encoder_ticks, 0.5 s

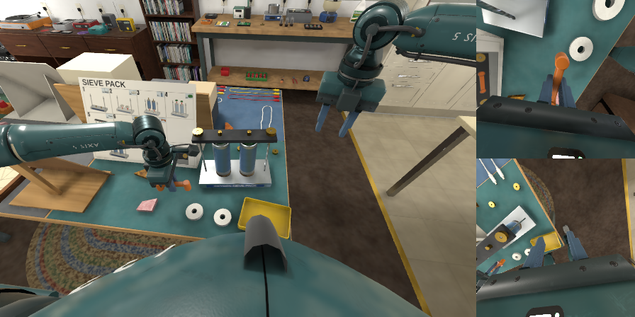R joints 110 39 -106 96 -75 86 70, 478 -179 1079, 0 0 -100, -27 -96 0, 44. L joints 76 56 -97 113 -105 77 -24, 398 236 889, 0 1 -100, -99 -11 0, 13. Torso joints 444. Base. Head 6 49. Camera 107 8 1370, 66 7 -75, 10 -99 0
3305,2494,845,3142,1200,3030,2846,44,2917,2684,946,3335,859,2922,1771,13,444,0,0,2048,2114,2603

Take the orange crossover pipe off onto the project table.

3304,2494,844,3143,1198,3028,2847,44,2839,2639,910,3250,791,2835,1763,0,446,0,0,2048,2114,2603
